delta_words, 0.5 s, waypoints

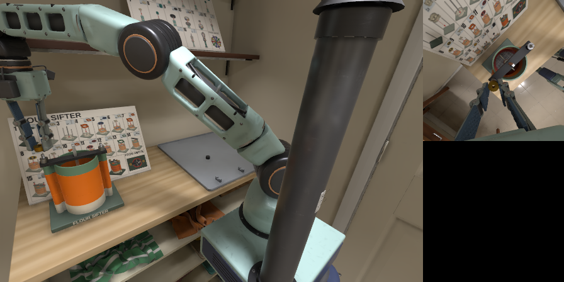R -451 241 482, 0 100 0, 99 0 15, 25. Base. Camera 499, 2 40 92, 100 -6 0

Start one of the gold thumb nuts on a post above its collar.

R down 12 near 1 close 25 B500500500
